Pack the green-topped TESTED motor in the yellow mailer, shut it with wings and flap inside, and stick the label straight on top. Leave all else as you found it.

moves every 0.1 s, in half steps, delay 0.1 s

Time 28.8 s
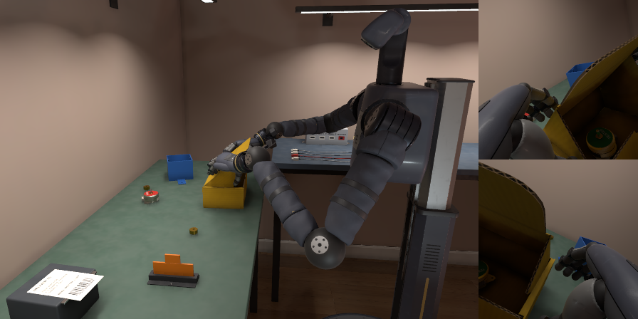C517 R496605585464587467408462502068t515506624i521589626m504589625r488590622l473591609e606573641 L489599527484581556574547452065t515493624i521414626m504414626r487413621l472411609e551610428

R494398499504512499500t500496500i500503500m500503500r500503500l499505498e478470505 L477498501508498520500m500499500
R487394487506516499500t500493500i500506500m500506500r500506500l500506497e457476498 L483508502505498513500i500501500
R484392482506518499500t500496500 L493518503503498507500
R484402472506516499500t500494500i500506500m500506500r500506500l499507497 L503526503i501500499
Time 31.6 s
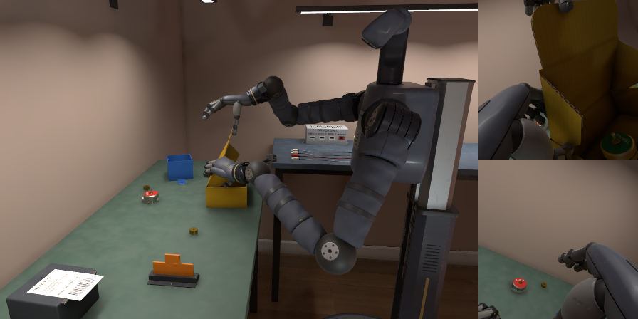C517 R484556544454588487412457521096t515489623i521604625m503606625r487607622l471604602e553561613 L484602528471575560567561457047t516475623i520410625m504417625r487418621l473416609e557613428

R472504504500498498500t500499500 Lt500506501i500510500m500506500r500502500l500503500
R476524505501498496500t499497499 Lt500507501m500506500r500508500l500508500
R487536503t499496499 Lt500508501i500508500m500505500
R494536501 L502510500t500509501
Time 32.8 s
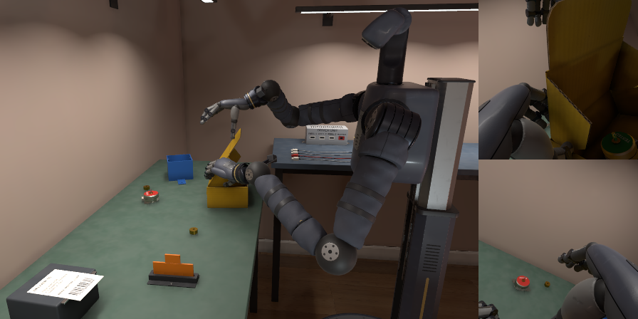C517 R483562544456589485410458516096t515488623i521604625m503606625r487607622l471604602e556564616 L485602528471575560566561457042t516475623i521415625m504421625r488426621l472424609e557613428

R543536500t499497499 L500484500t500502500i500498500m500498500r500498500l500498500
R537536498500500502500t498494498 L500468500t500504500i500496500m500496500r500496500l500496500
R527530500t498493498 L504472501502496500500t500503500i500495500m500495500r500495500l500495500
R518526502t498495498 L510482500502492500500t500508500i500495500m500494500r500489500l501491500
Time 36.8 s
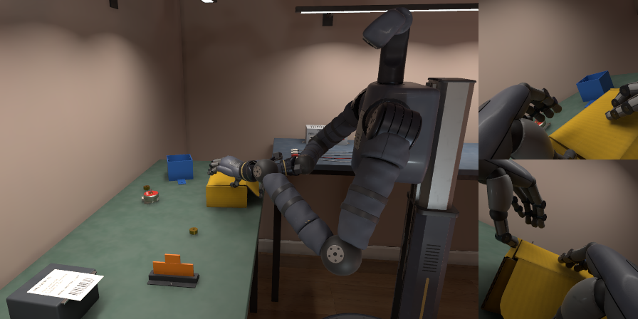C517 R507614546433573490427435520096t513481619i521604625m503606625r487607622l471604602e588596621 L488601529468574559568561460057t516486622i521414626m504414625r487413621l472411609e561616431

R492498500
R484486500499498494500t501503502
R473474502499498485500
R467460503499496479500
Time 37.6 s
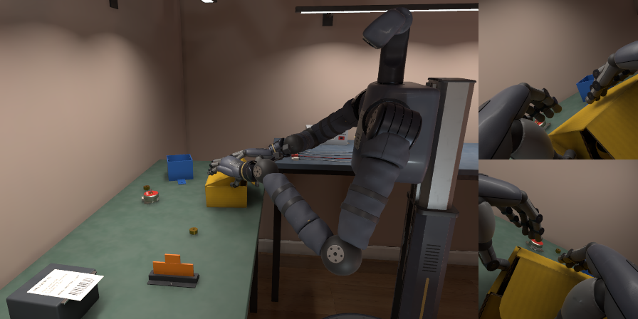C517 R501604546450585486414452518096t513478618i521604625m503606625r487607622l471604602e579588622 L488601529468574559568561460057t516486622i521414626m504414625r487413621l472411609e561616431

R457470500498496489500t502505502 L499520504499502498500t499512501i500501500m500501500r500501500l500501500
R454486502499498494500 L501520504497506497500t499505503i500502500
R456494502 L501522504494508499500t499498503i500506500m500503500r500504500l500504500
R471498501 L501522504488512499500t500491501i500510499m500506499r500503500l500503500
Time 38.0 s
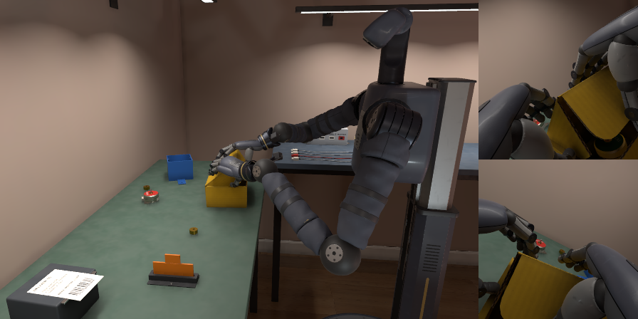C517 R493599546457589485410459516096t514479618i521604625m503606625r487607622l471604602e572582622 L489601529470575558568560457053t516483623i521415626m504415625r487414621l472412609e560615430

L503524505484516500500t500489499i500513499m500507499r500506500l500506500
R498502501 L503522505480518499500t499498500i500509500m500504500
R502500500 L503518503476518497500t499501501i500510500m500506501r500510500l500510500
R502498500 L503518503473518492500t499507502i500507500m500504501
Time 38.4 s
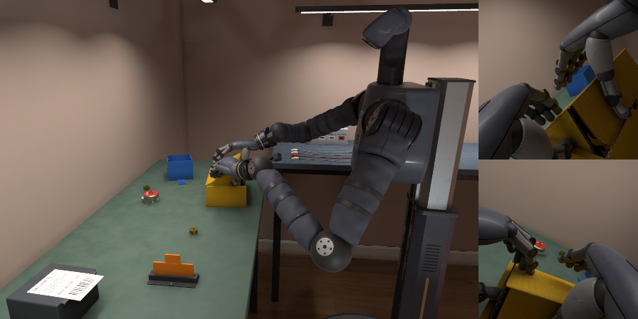C517 R491599546457589485410459516096t515480618i521604625m503606625r487607622l471604602e571582621 L490604529476582552562555443036t517471622i520419625m504421625r487420622l472419609e553610426

R504498501 L503518503471518491500
R512496501 L503518505468518488500t498510502i501504500r500501500l500501500
R522494501 L504518507462520487500t498512502i501502500m501501500r500498500l500497500
R533490499500500502500 L504518509460518487500t498514502r500497500l500496500
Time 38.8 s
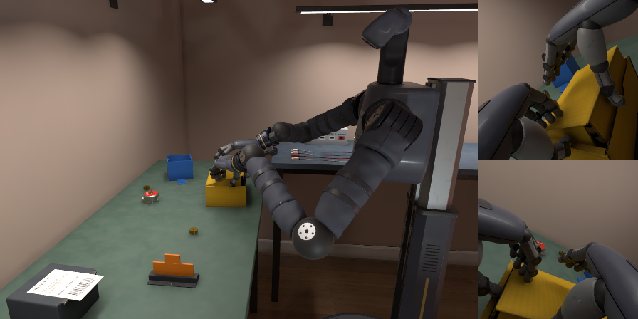C517 R493598546456589485410459516096t515482619i521604625m503606625r487607622l471604602e571582621 L490604529486592537556538426029t517467622i521424625m503424625r487427622l472425609e542602425

R537484498501500504500t500503503e508496510 L503518507458514486500t498516503i500501500m500501500r500498500l500497500
R543478500501502504500t500503503e506494510 L503520505460510487500t498519503
R545472500501502504500t500504502e506494508 L503520505462506487500t498521503
R546472498t500502501e506496508 L501522502464504486500t498524503i501501500
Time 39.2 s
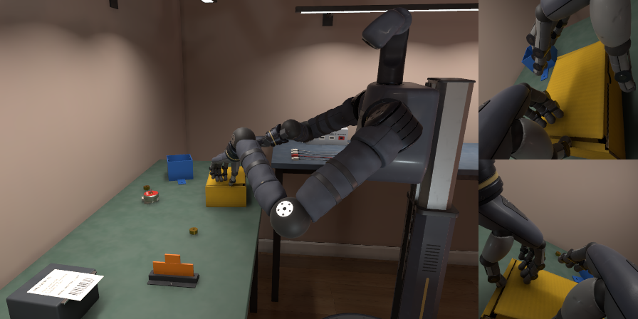C517 R502594546453587486412456517096t515486622i521604625m503606625r487607622l471604602e573581623 L491605530496599511551512415029t516468622i520424625m504425625r487424622l472422609e530593434

R542472497500500502500e503496505 L502522500467504484500t498525503
R529478499500500502500e500496500 L500518498478504489500t500505501m501500501
R515486499e498496501 Lt500494500
R504494499 Lt501490499
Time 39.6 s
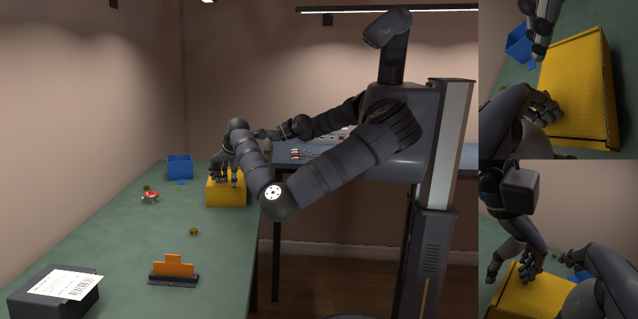C517 R510588546452586485413454517096t515487623i521604625m503606625r487607622l471604602e574581624 L491605531503600495549494413051t514490625i521424625m504425625r487424622l472422609e524587442

R500498498
L503522495495500497500t500497500i500502501
hold
Lm500500502
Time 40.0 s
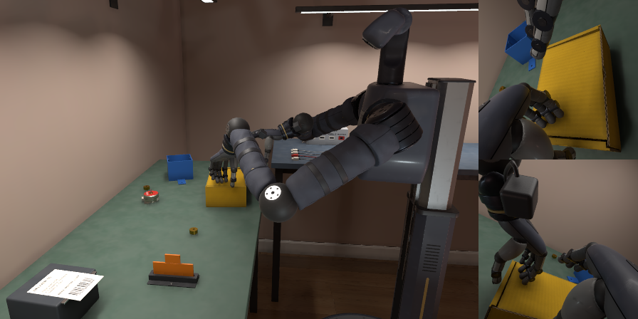C517 R510588546452586485413454517096t515488623i521604625m503606625r487607622l471604602e574580624 L491605531502600495549495413043t515482624i521424625m504425625r487424622l472422609e524587442

hold
R496502501
Lm500499501
R496502499
hold
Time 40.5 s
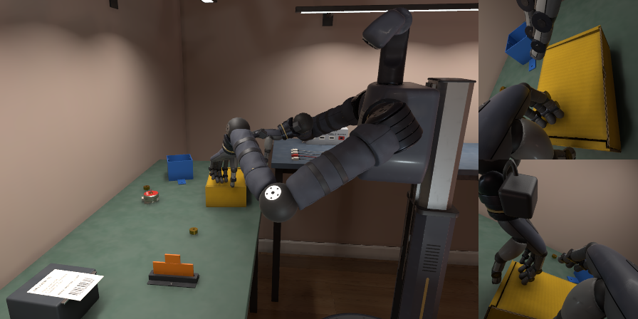C517 R510588546452586485413454517096t515488623i521604625m503606625r487607622l471604602e574580624 L491605531502600495549495413042t515482625i521425626m504425625r487424622l472422609e524587442

hold
Li501502500
R495496513502498500500t500504501i500498501m501499500r500496500l501497501 L503516495t500502500i501500500m500496501r500498500l500498500
R488486534504494499500t500517504i499491503m501495501 L503502495
R480474559507490497500t500504501i500495501m500495500r500496500l500498501 L503484497t500504500i500498500m499494501r500496500l500496500
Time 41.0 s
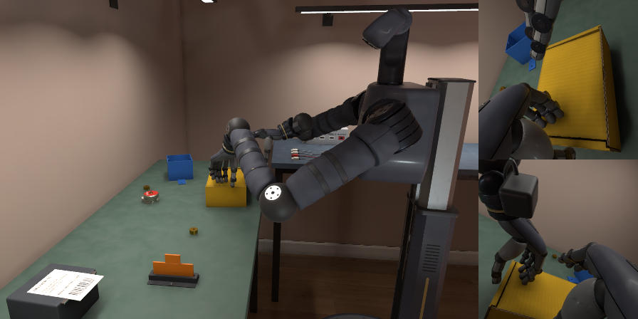C517 R510588546452586486413454516096t515488623i521604625m504606625r487606622l472603603e574580625 L491605530502600495549495413043t515482625i521424626m504424625r487424622l472422610e524587442

R471466580511484498500t500504500i500496500m500495500r500496500 L500460500i500497500m499495500
R466464586511480498500t500500499i500499499m500491500r500496500l500494504e569428563 L498446483503498507500t500501500i499497500m500499499r500498500l500499500
R456464582511476496500i500498499m500496500r500496500l500494503 L498452448510496519500
R446472565512474494500t500504500i500496500m500490500r500489500 L492460418516496530500i499500500m500503500r500501500
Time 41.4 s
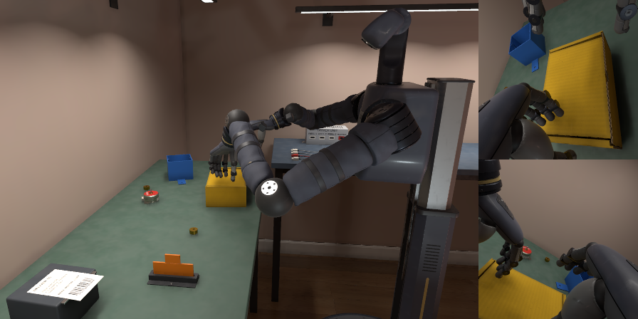C517 R504582562455588487411455504087t515496625i521597626m504599626r487600622l472601604e586568637 L491598529502600494550494413050t515485625i521422626m503419626r487420622l472418610e522584442

R436484545510472494500t500504500i500496500m500496500l500494503 L487468407519496535500m500502500
R428502526506472493500t500511500i500489500m500489500r500489500l501491503 L480472409521494534500t500499500i500501500m500502500l500501500
R425518513504472493500t500506500i500496500m500500499r500497500l501495502 L475474414519492533500
R425532503500474490500t500517500i500492500m500496499r500497500l501497501 L468478415519492533500m500501500r500501500
